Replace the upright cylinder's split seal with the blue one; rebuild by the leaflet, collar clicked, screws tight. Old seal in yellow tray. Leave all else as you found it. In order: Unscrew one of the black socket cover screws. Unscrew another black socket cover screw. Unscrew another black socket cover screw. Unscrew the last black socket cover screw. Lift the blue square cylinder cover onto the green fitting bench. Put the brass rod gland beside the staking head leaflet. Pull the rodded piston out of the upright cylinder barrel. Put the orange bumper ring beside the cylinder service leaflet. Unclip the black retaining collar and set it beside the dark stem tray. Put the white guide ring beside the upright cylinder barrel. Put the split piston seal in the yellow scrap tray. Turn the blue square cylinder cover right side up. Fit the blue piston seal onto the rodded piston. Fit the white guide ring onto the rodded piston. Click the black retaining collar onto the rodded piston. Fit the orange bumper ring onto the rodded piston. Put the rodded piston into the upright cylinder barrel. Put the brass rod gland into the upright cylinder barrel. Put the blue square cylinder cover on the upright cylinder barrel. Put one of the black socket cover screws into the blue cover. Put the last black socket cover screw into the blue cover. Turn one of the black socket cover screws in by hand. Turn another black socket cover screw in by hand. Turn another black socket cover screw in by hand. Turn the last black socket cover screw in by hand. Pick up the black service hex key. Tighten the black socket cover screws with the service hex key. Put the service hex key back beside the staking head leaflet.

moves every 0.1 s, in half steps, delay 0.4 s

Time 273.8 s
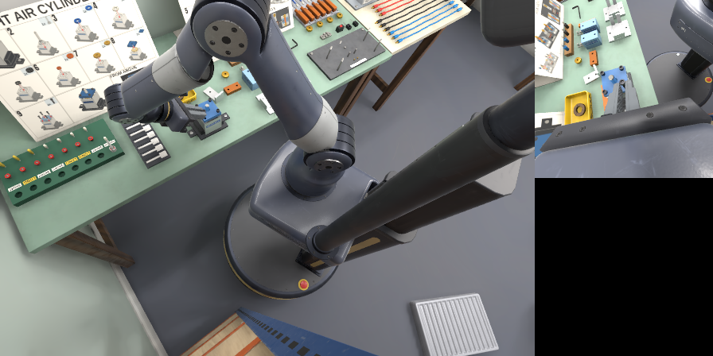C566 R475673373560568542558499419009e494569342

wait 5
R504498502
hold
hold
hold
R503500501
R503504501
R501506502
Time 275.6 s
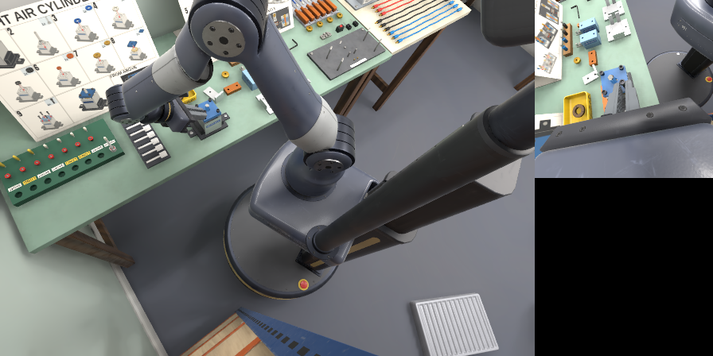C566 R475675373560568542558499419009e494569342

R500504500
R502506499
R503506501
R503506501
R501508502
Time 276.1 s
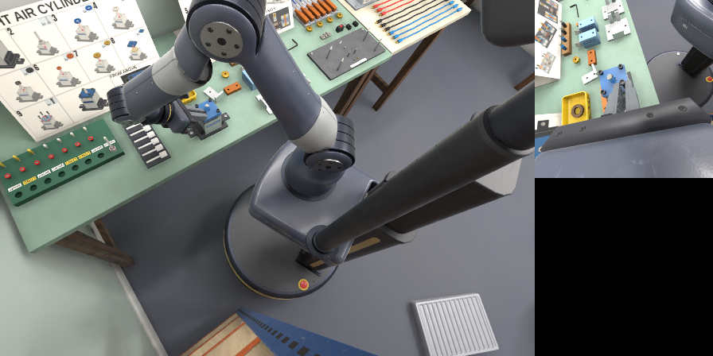C566 R475676373560568542558499419009e493570342

hold
R503502501
hold
hold
hold
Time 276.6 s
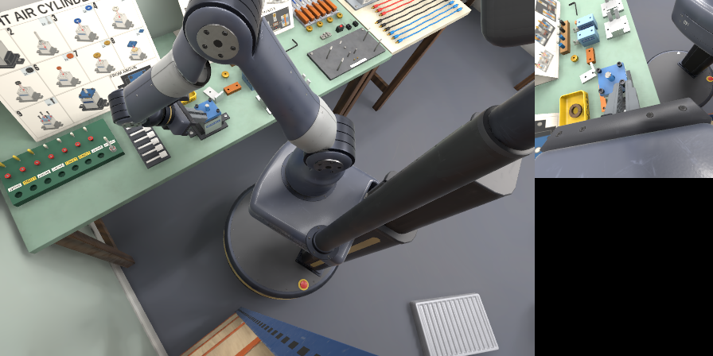C566 R475678373560568542558499419009e492571342

R501498502501500502511
hold
hold
R502500499
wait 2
R499494498
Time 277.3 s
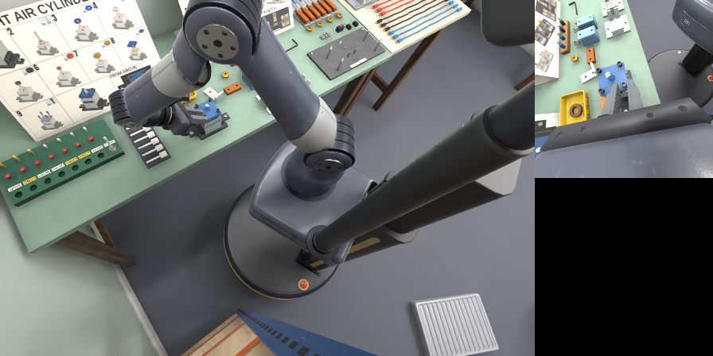C566 R475678373560568543558500419020e492571342

R494486494
R488476493497496499497
R484470494491486501500
R486472497485474503500
R493482500479464504500
R499490503474458505500
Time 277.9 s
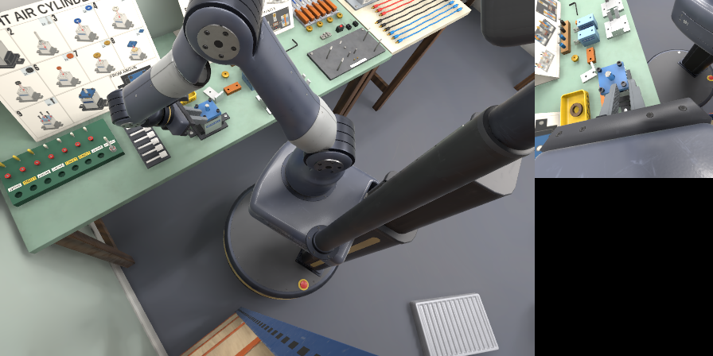C566 R474676372560568543559500419019e493570341

R499494503472454504500
R499496503472454504500
R499496503471454507500
R499498503471456507500
R499498503473456506500
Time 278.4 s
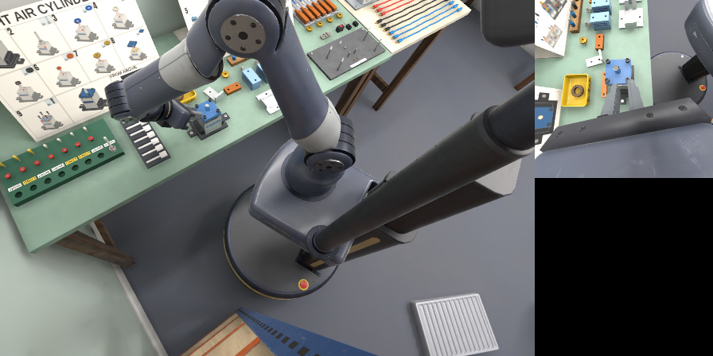C566 R471671372544577545580489441017e504562340

R502498506473454506500
R503498508473454506500
R506500513472456504500
R506500517472454504500
R509502521473454506500
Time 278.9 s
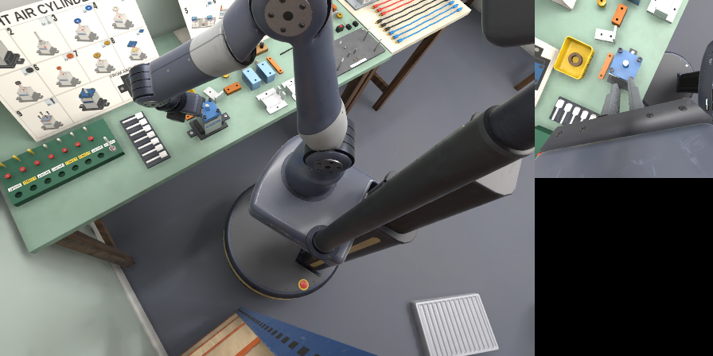C566 R471671372522590537597483484017e517555341

R511502524473454506500
R512502526474456505500
R512502526476460504500
R510502520481468503500
R508502512487478501500
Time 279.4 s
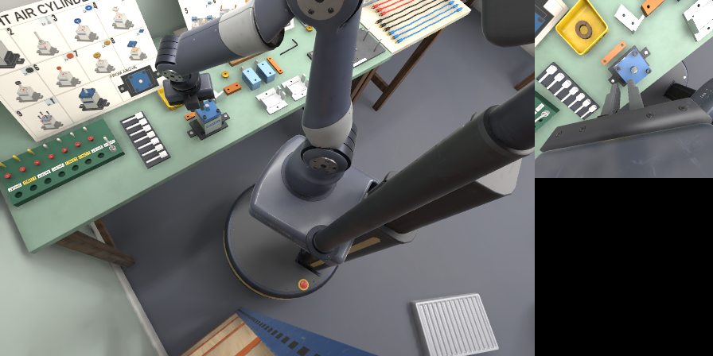C566 R472671377505598517595490529017e525553346

R504502507494488502500
hold
R503500501500498500500
hold
hold
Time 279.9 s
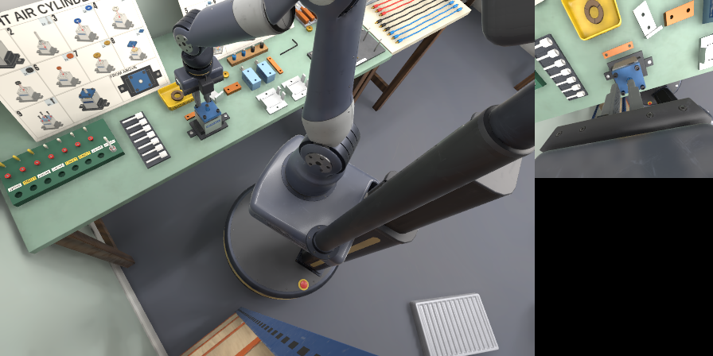C566 R475672382500600500583500556017e526553351

hold
R498494501500486500500
R494490502500468500500
R488492503500442500500
R485500503502424499500
